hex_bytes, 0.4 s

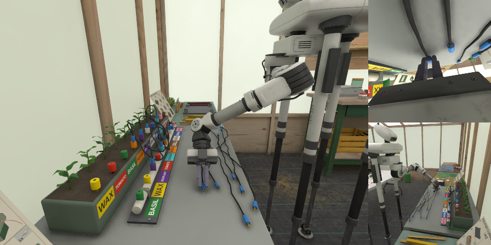R 58 389 550, -2 72 -69, 100 0 -4, 12. Base. Camera 413, -1 28 96, 100 2 0

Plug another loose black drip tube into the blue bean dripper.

674786463704A976BBFF4800800800
